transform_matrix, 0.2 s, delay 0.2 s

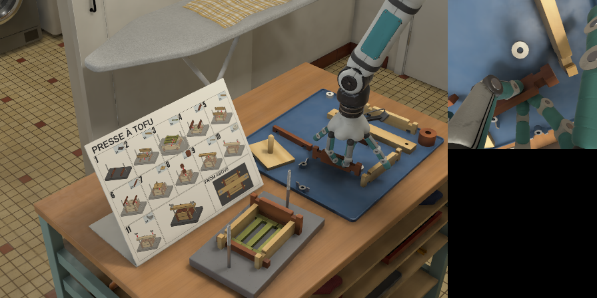R 541 19 52, 1 0 -100, 4 100 0, 9, tips 0 -12 145, 105 -34 136, 7 11 145, -7 11 145, -105 -34 136. Base. Camera 15 1333 1086, 46 -67 -59, -82 -57 -1
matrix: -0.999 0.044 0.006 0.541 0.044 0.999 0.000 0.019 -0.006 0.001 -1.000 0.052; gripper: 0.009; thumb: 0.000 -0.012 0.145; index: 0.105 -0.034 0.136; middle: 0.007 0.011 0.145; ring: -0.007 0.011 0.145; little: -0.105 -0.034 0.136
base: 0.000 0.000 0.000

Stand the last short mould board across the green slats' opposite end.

matrix: -0.996 0.088 -0.003 0.542 0.088 0.996 0.001 0.024 0.003 0.001 -1.000 0.154; gripper: 0.000; thumb: 0.000 0.008 0.131; index: 0.097 -0.032 0.141; middle: -0.002 -0.005 0.134; ring: 0.002 -0.003 0.135; little: -0.098 -0.031 0.141
